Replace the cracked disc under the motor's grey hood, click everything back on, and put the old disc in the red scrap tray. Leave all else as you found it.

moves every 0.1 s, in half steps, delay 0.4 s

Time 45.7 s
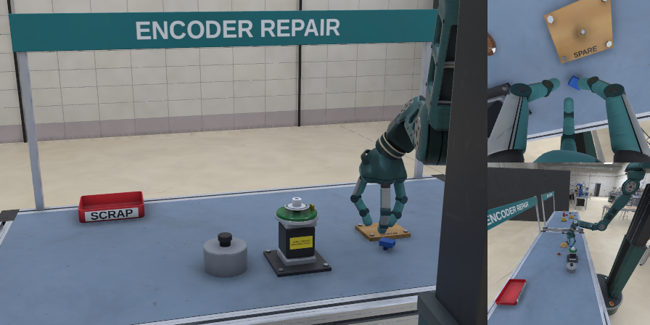C515 R570606521500600500583500444034t500475652i522513653m478513653e575543445

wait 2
R508508494500498500500
R516516488
R518524486499498502500
R513528491
R507526496
R502520499
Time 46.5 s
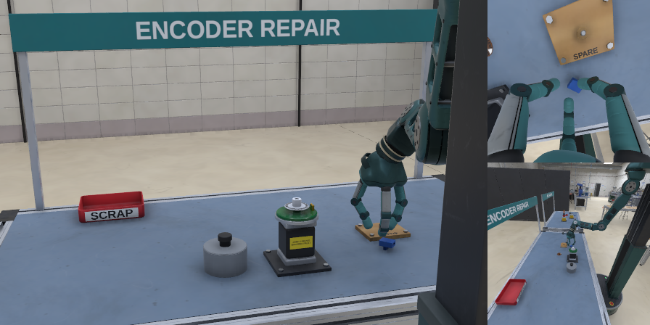C515 R571609520500600500584500445034t500475652i522513653m478513653e575543445

R504512499
R507504496
R508500494
R506500493499500498500
R498500499496500493500
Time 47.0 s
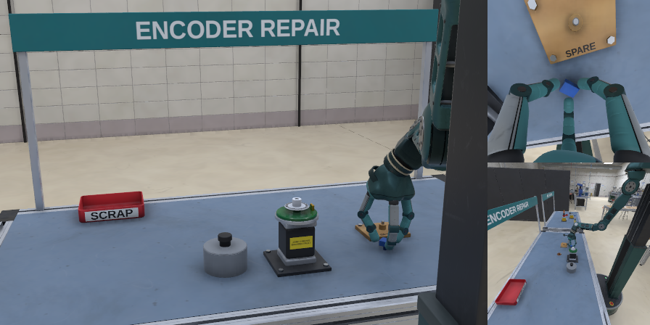C515 R574614518499600500584500445034t500475652i522513653m478513653e576543445

R488500507491500487500
R482500512490498485500
R482502512491500485500
R490500508494500490500
hold
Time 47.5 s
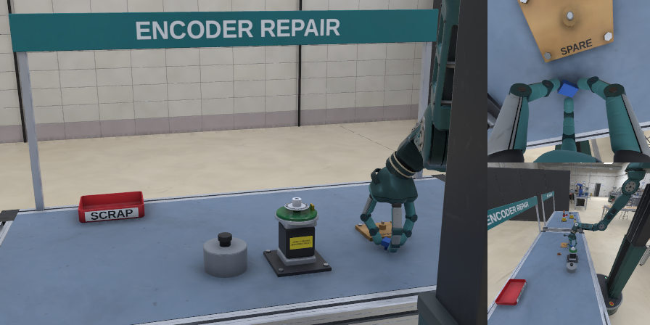C515 R575615517502600498584498445034t500475652i522513653m478513653e576543445

hold
hold
hold
hold
R505502497500496500500t500503500i497498500m503498500
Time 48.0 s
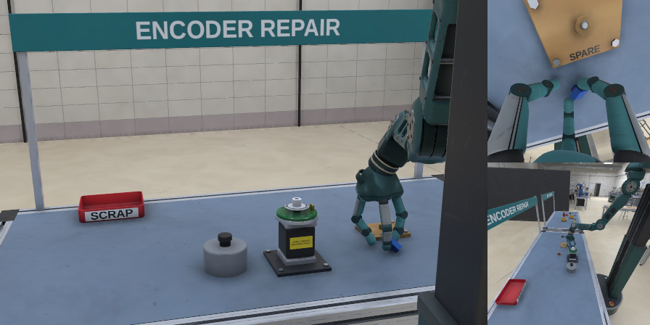C515 R572615519512599492583486446034t500475652i522513653m478513653e573541450

R510502494502494501500t500505500i495497500m505497500
R508500494502494501500
R503500497500498500500t500505500i495497500m505497500
R500500500t500505500i499499499m501499499
Rt500505500
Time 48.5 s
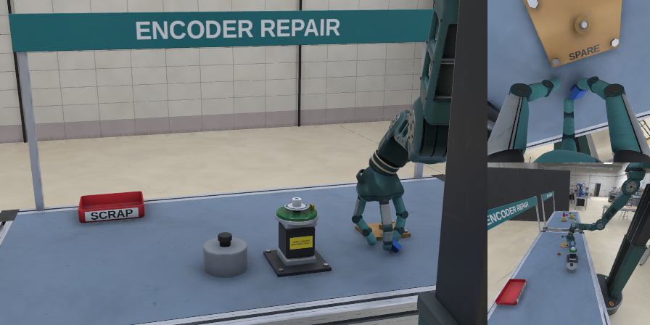C515 R572615519512599492584486447033t500475652i522513653m478512653e574541450

Rt500505500m500500499
Rt500505500
Rt500505500
Rt500505500
Rt500505500
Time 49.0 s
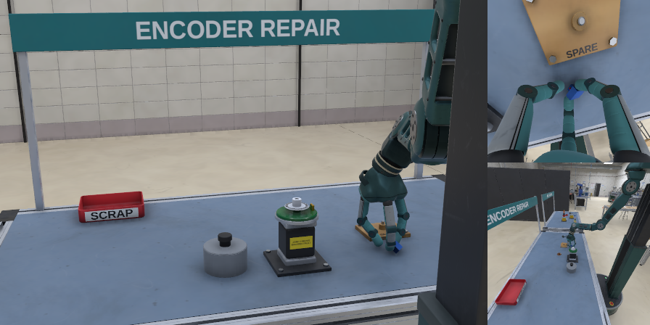C515 R573615518512599493585486449022t500483652i518511653m482511653e574542449

Rt500505500
Rt500503500
Rt500502498i495497498m505497498
Rt500506496i489494495m511494495
R500492500t500510493i484491491m517490491
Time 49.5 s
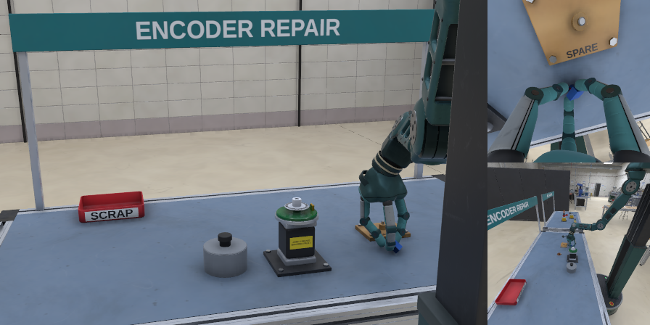C515 R573615518512599493585486449018t500491652i518511652m481511653e574542449

R501480498
R503478495503500505500t500508495i485491492
R508484492505498512500t500507496
R514490487509496521500
R520494480513496528500
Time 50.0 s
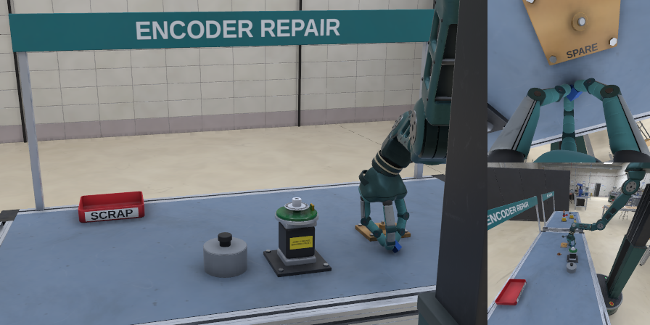C515 R573614518512599493585486449012t500496650i516509651m483510652e574542449

R521498477514496533500t500506497
R521496477515496535500
R521498477515496535500
R522498479516496533500
R522498479516494533500
